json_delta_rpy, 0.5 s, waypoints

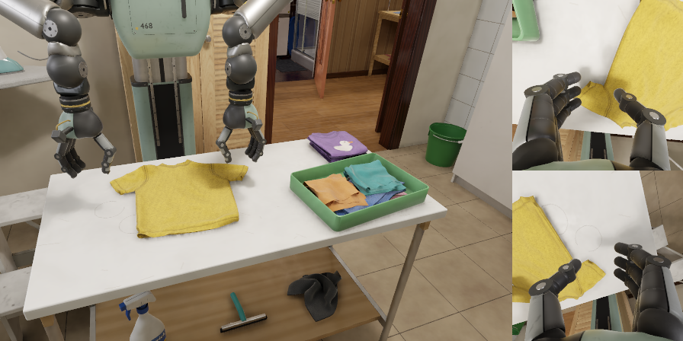R 517 -256 918, 4 1 -100, -38 -92 -3, 50, tips 0 -35 145, 23 33 147, 0 33 147, -23 33 147. L 534 115 901, 5 -1 -100, 10 -100 2, 50, tips 0 34 145, 23 -33 147, 0 -33 147, -23 -33 147. Base. Camera 1362 -164 1374, -80 32 -51, 35 94 3

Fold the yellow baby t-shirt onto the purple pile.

{"right": {"position": {"x": -59.7, "y": -26.1, "z": 0.5}, "rotation": {"roll": -0.2, "pitch": 2.5, "yaw": 22.4}, "grip": 0.39, "thumb": {"thumb_x": 0.0, "thumb_y": -0.5, "thumb_z": 0.0}, "index": {"index_x": 0.0, "index_y": -1.0, "index_z": 0.0}, "middle": {"middle_x": 0.0, "middle_y": -1.0, "middle_z": 0.0}, "ring": {"ring_x": 0.0, "ring_y": -1.0, "ring_z": 0.0}}, "left": {"position": {"x": -51.6, "y": 19.9, "z": -33.5}, "rotation": {"roll": 0.7, "pitch": 2.4, "yaw": -30.3}, "grip": 0.39, "thumb": {"thumb_x": 0.0, "thumb_y": -0.4, "thumb_z": 0.0}, "index": {"index_x": 0.0, "index_y": 0.3, "index_z": 0.0}, "middle": {"middle_x": 0.0, "middle_y": 0.3, "middle_z": 0.0}, "ring": {"ring_x": 0.0, "ring_y": 0.3, "ring_z": 0.0}}, "base": {"forward": 0.0, "left": 0.1, "turn_left": 0.0}}
